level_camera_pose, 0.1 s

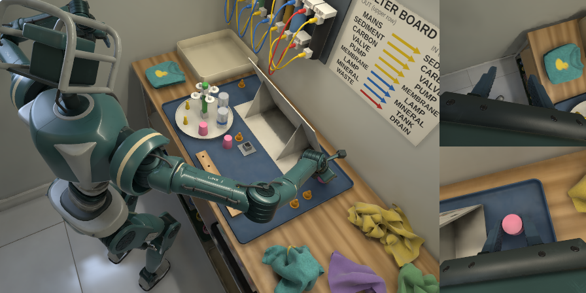R 459 964 615, 53 80 28, 48 -1 -88, 35. L -449 786 1095, 1 91 42, 100 0 -2, 59. Base. Camera 1877, 5 80 60, 100 -6 0
R615741404553580528548499412035 L388696524501591542600500498059 B500500500

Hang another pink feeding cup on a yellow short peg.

R601740406556577530549499413026
